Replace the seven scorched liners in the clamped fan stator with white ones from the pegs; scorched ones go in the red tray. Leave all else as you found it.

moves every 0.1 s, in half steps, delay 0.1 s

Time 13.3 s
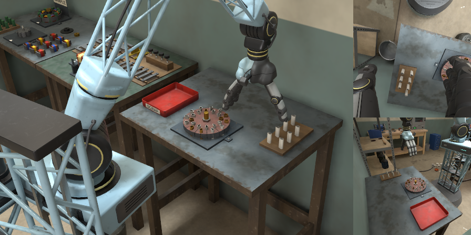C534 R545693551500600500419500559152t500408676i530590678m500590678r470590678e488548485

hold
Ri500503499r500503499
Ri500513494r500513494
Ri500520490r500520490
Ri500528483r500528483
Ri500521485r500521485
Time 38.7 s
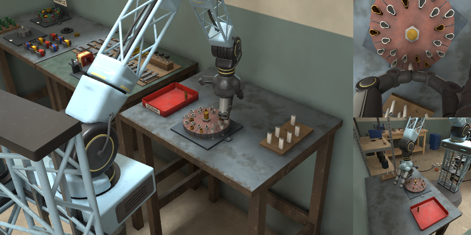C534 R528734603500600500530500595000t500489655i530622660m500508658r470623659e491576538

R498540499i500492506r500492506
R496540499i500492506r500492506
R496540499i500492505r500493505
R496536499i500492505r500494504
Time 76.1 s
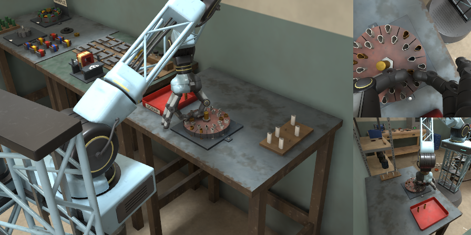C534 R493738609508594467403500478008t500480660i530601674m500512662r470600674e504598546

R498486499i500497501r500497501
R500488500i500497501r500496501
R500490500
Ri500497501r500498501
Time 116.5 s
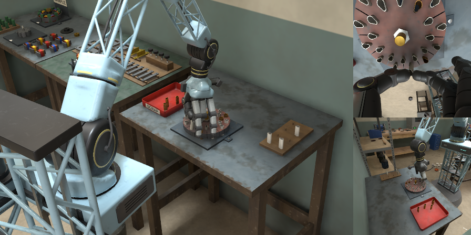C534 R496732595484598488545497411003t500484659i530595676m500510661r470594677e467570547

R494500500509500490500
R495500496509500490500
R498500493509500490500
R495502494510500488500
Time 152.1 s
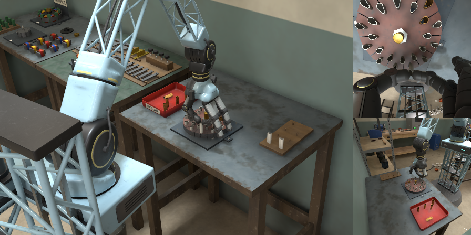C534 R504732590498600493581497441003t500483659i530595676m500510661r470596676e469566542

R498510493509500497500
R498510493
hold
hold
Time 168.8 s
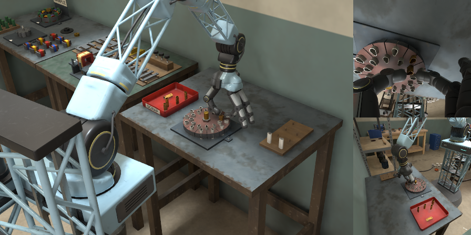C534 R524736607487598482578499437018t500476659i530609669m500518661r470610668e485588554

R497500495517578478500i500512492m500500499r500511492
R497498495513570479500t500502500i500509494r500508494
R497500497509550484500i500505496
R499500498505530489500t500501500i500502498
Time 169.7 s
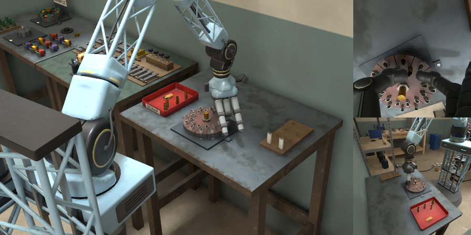C534 R524736606500600500524500403015t500480658i530622660m500518660r470625657e472578552

R498504501498498499500t500505500m500495500
Ri500503497m500495500
Rt500499500m500495500
Rm500495500
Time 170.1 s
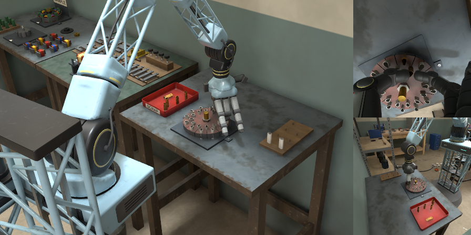C534 R523737607501600499525499403007t500483658i530621660m500513660r470625657e472578553

Rm500495500
Rt500503499m500497498
Rt500510495i500501499m500488492r500497502
Rt500510495i500499501m500488492r500495504
Rt500511495i500498501m500486492r500495504
Ri500499501m500485491r500492506
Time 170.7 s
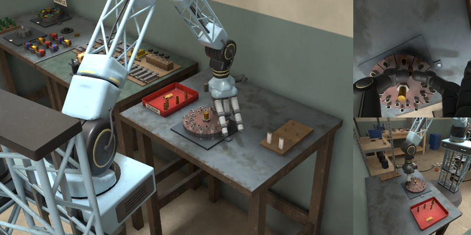C534 R523737607500600499525499403004t500482658i530619662m500509660r470621660e472578553

Rt500511494i500498501r500492506
Ri500496503m500484489r500493505
Rt500512493m500483489r500495503
Ri500495504m500482488r500496502
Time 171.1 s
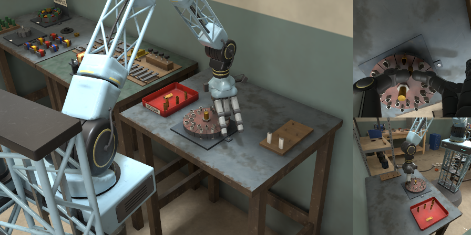C534 R523737607500600499525499403003t500483658i530616664m500510660r470613666e472578553

hold
Rt500513492m500481487r500498501
Ri500499500m500480487r500499501
hold
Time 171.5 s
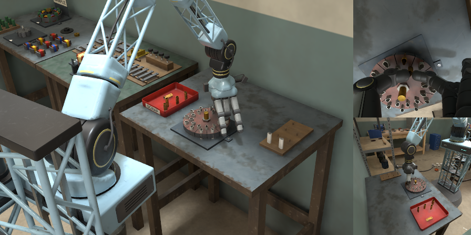C534 R523737607500600499525499403003t500483658i530612668m500510660r470609668e472578553

Rt500514491i500499500m500479485r500498502
Rt500515491i500496502m500478485
hold
Rt500516490i500496503m500477484r500498501
hold
Ri500497502m500476482r500498501
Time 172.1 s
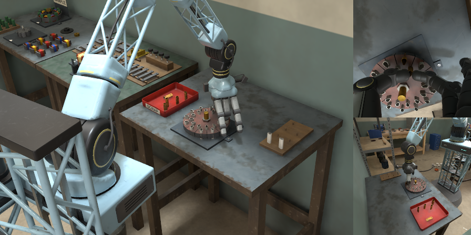C534 R523736607500600499525499403003t500483659i530607670m500510660r470607670e472578553

Rt500517489m500475482
hold
Rt500518489i500498501m500474481r500498501
hold
Rt500519488i500498501m500473480r500498501
Rt500519487m500472478r500498501
hold
Rt500520486i500498501m500471477r500498501
hold
R501500498i500498501m500470476r500498501
R501498498
R501494498t500521485i500498501m500469475r500497501
R500492500
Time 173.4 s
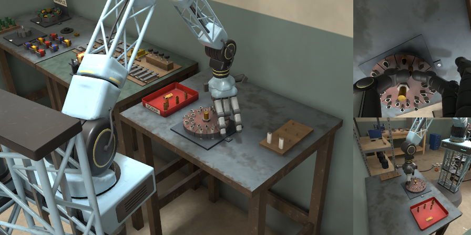C534 R523736607500600499525499403003t500483659i530601673m500510661r470601673e472578553

R500490500t500522484i500497501m500468473r500498501e507494492
R500488500e505494491
R502484499t500523483i500498501m500467472r500498501e500492494
R500484500t500523482i500499501m500467470e495492494
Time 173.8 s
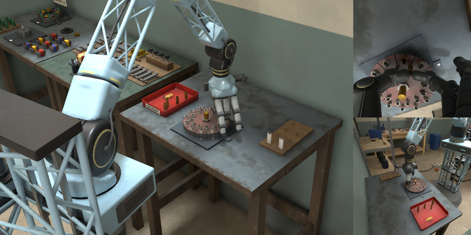C534 R523736607500600499525499403003t500483659i530597675m500509661r470598674e472578552

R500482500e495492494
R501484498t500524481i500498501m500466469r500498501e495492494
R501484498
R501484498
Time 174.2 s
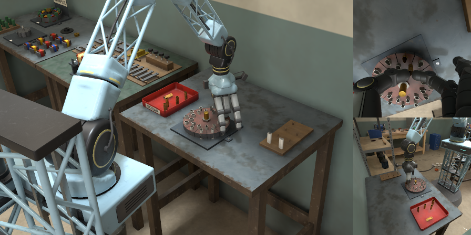C534 R523733607500600499525499403003t500483659i530596676m500509661r470596675e472576551

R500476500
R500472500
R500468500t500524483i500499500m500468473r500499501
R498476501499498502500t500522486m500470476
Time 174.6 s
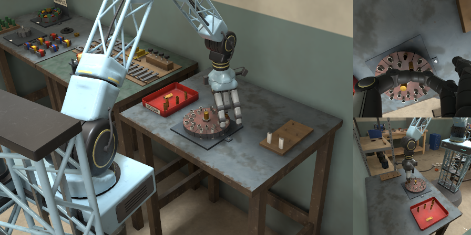C534 R523728607501600500525499403000t500488656i530595676m500504657r470595676e470574550

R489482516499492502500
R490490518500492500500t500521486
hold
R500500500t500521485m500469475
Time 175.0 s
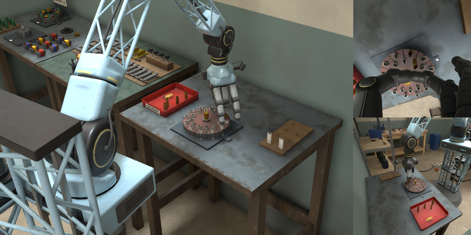C534 R522725609500600499528499404000t500488656i530594676m500504657r470595676e469572549

Rt500520486i500499501m500470476r500499500
Rt500517488i500492503m500475480r500493503
Rt500514490i500491503m500479484r500491503
R501502498t500510492i500499500m500484488r500499501
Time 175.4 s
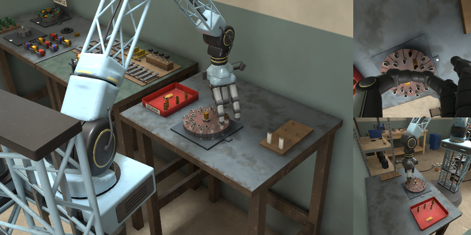C534 R522725609500600499528499404000t500488656i530590678m500504657r470591678e469572549

R502504494498502499500t500499497i500516493m500500496r500517492
R502506492494504498500t500488501i500526487m500515502r500530484
R505508491492504498500t500486502i500530482m500520504r500522487
R505510491494504498500t500489502i500520487m500516504r500516489
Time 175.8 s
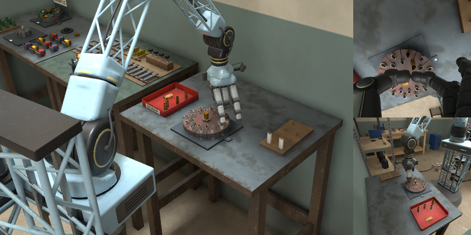C534 R522726608501600497527497404005t500483656i530607670m500511657r470610669e468573550

R505510491494506498500t500495501i500512490m500507502r500511491
R502508492494504498500t500499501i500505495r500509492
R501506496496502499500t500501500m500499500r500504496
R501504496498502499500r500504496
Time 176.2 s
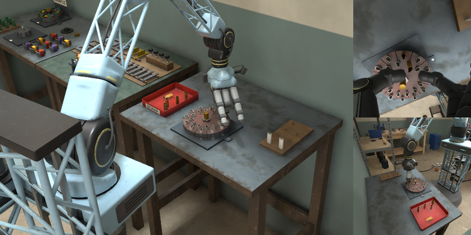C534 R523728606502600493524493403024t500475658i530623658m500523660r470622660e467575552

R501506496t500502500m500498500
R501512498r500505496
R500516500r500505496
R500518500r500503497
